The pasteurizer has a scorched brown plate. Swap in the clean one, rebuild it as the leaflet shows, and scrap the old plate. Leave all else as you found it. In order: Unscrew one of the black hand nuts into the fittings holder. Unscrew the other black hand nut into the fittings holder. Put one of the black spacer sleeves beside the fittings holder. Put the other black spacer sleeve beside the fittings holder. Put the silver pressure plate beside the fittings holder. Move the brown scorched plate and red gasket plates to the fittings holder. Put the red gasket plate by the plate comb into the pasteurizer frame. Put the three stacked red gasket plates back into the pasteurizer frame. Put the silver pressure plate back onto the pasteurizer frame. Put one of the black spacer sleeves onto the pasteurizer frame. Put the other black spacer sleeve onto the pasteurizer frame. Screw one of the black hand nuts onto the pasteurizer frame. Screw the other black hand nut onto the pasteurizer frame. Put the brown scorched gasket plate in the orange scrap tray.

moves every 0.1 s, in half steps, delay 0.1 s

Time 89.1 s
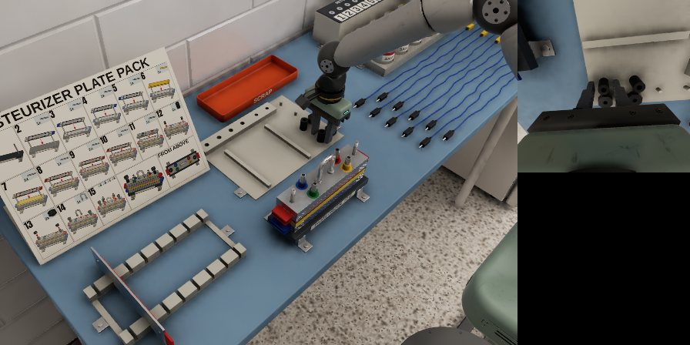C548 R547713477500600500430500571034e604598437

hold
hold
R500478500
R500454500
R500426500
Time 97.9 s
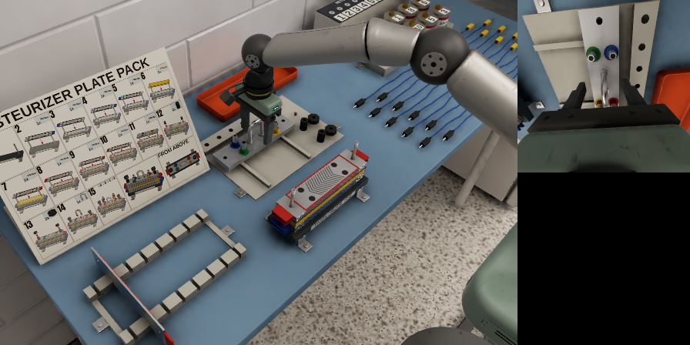C548 R505703470500600500430500571068e583620432

R537398452
R554422431
R567450414e561396447
R575474404
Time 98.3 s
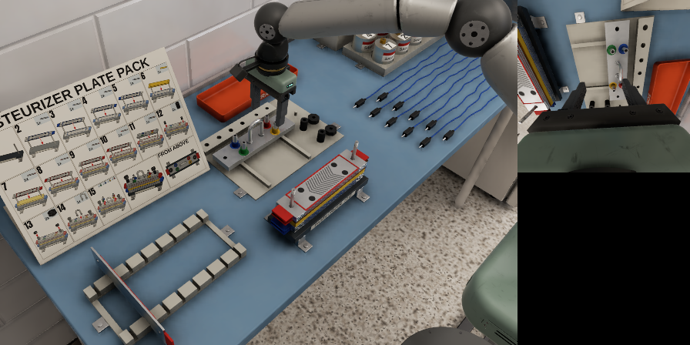C548 R513682460500600500430500571068e593599426

R577490400
R577498400
R575504402
R565520414
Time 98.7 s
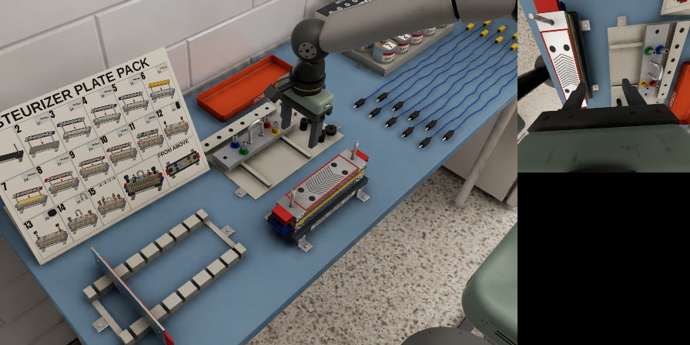C548 R529679438500600500430500571068e607581413

R552536431
R530542460
R511538485
R502524498
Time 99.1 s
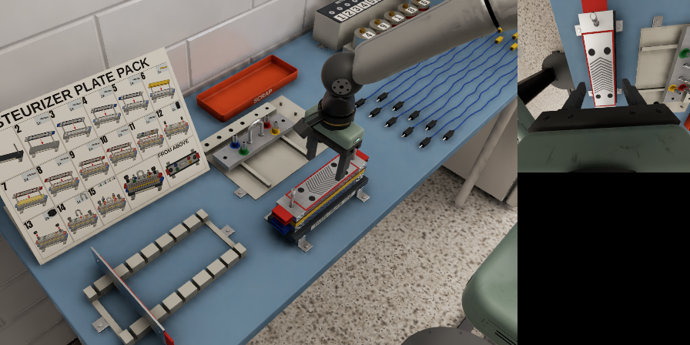C548 R541685423500600500430500571068e613575406

hold
hold
hold
hold
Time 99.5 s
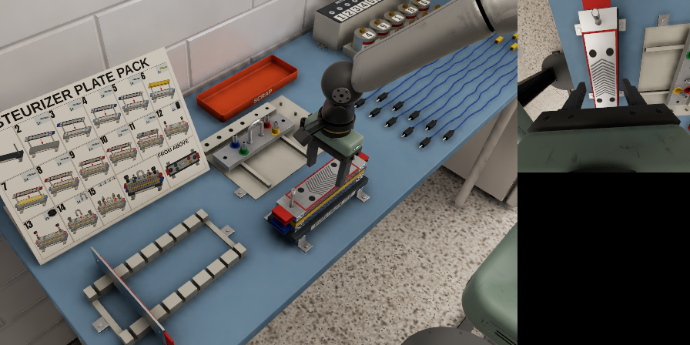C548 R541688423500600500430500571068e612576407

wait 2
R498514500
R498528500
R498536500
R500534500
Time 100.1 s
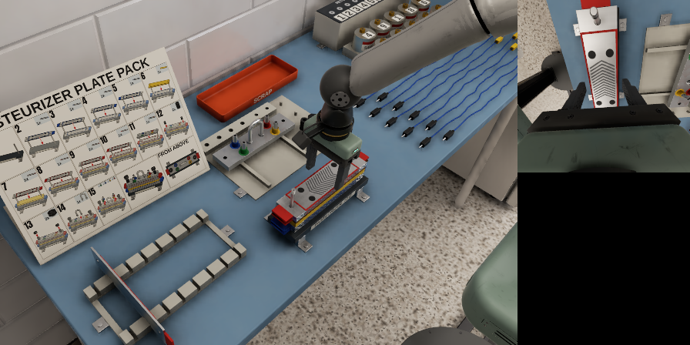C548 R541692423500600500430500571068e610577408

R500528500
R500520500
R502512500
hold
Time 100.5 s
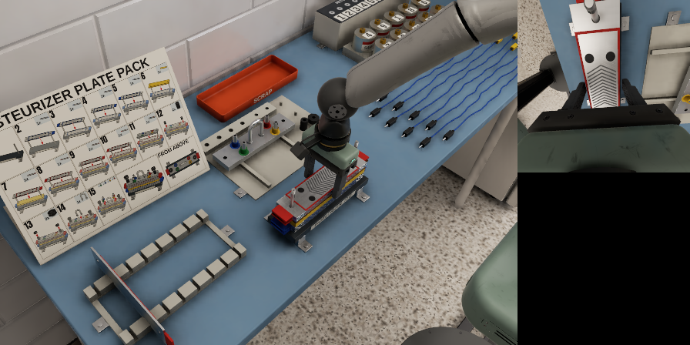C548 R540698422500600500430500571068e607579409

hold
R500498500500500500460
R500500500500500500460
R500500500500500500460
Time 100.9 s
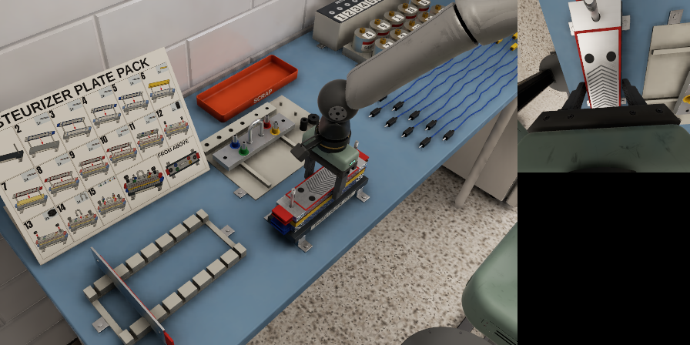C548 R541698422500600500430500571066e607579409

R498500500500500500490
R498500500500500500490
R500500500500500500490
R500500500
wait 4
R500482500
R500462500
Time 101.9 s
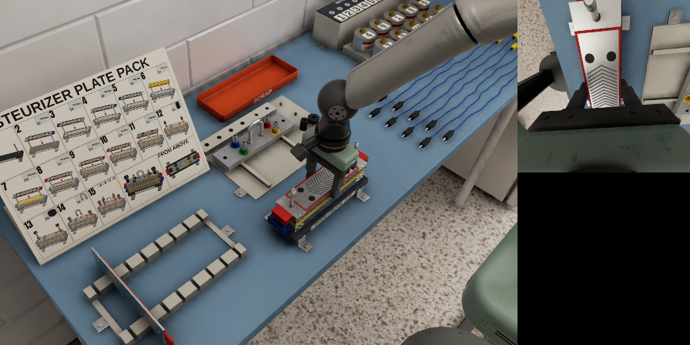C548 R541698422500600500430500571058e607579409

R500450500
R500444500
R498442500
R498442502
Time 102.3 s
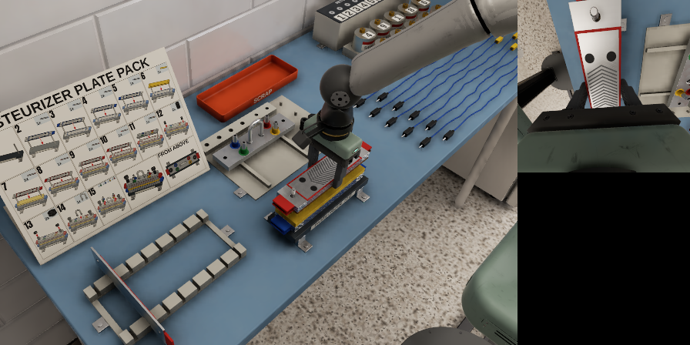C548 R541689422501600500430500571058e611576407

R494444508
R481446521
R453466555
R430492582
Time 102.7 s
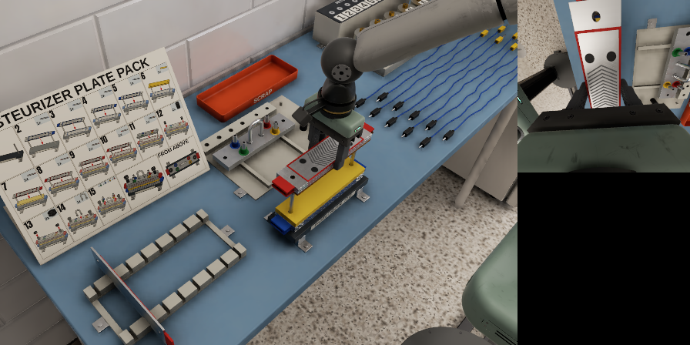C548 R539676425500600500430500571058e615574406

R419512596
R421526594
R438562571
R458600546
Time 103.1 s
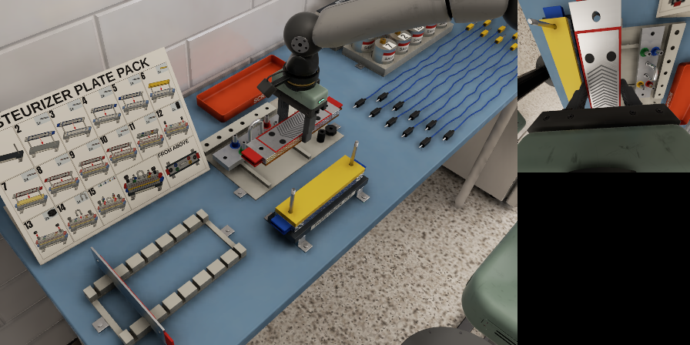C548 R523678444501600500430501571058e602586417

R479614523
R494608506
R502582498
R502552496
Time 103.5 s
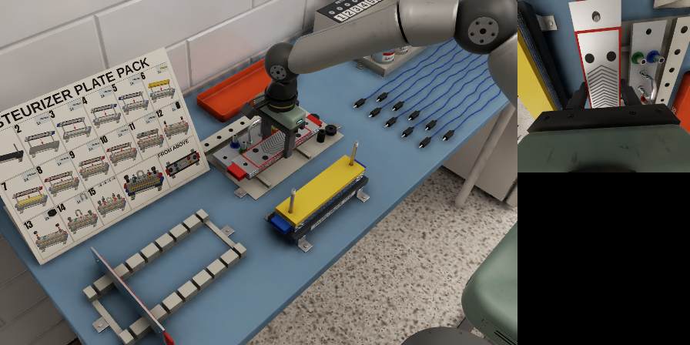C548 R517702451501600500430501571058e591600424

R500522498
hold
R500498500
hold
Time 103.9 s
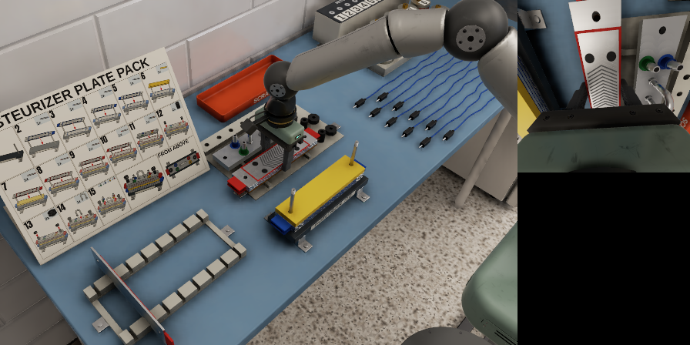C548 R517709451500600500430500571058e589603425

hold
R502504500
R502514500
R500518500
R500514500
R500506500502500500500
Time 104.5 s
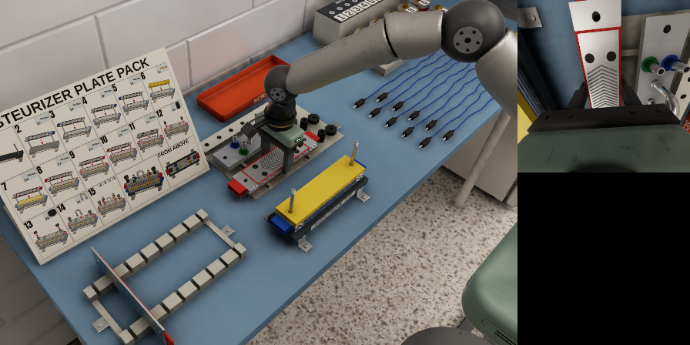C548 R517712451500600500430500571058e589604426

hold
hold
R502504500500502500510
hold
R500504500502500500500
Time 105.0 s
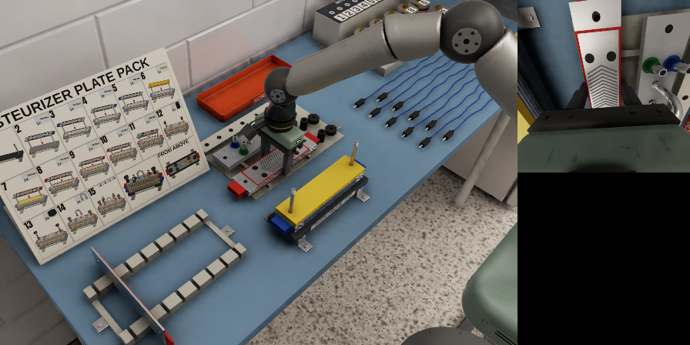C548 R517713451500600500430500572058e588605426

hold
hold
hold
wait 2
R500482500
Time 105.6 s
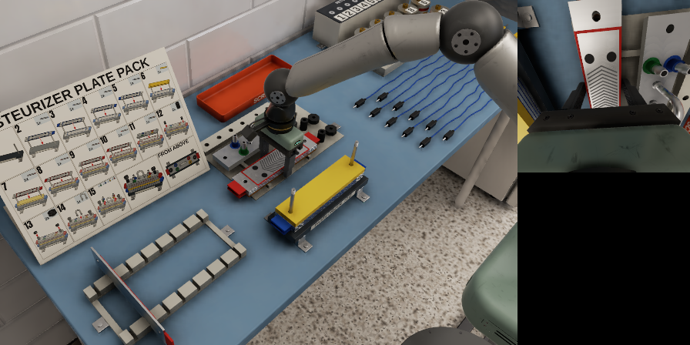C548 R517713451500600501430500572068e588605425

R500458498
R497430490500504502500
R489412479500508504462
R475416449499518510500
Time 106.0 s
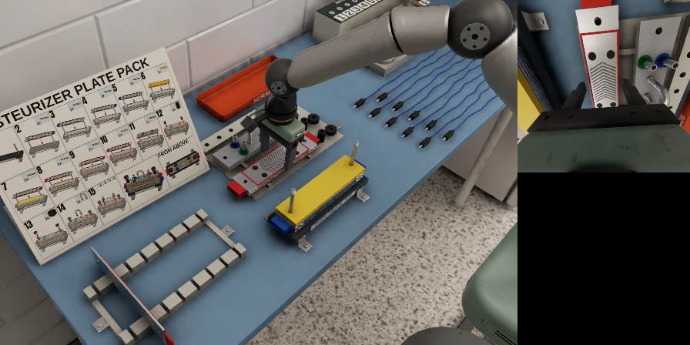C548 R517704450499600501431499573068e591600424

R460432420499530518500
R451460401499538522500
R446484393499542524500
R444496389499544526500
